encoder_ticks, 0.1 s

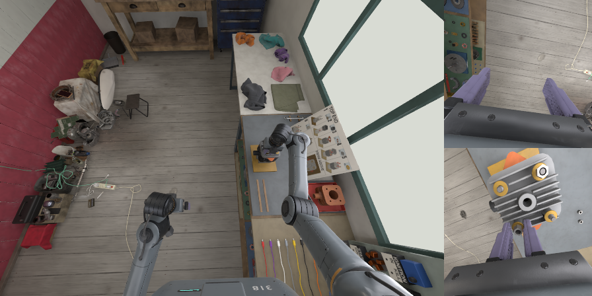R joints 26 2 15 66 -71 -95 -114, 534 -273 226, 0 0 -100, -18 -98 0, 22. L joints -29 7 -11 135 1 -105 12, 251 200 288, 0 0 -100, 0 100 0, 94. Torso joints 778. Base. Head -2 66. Camera 219 -2 1008, 40 -1 -92, -3 -100 0
2345,2072,2223,2798,1243,966,751,22,1718,2126,1918,3586,2065,849,2183,94,778,0,0,2048,2031,2802

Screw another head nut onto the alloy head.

2342,2070,2222,2802,1264,964,718,0,1718,2126,1918,3586,2065,848,2183,94,778,0,0,2048,2031,2802
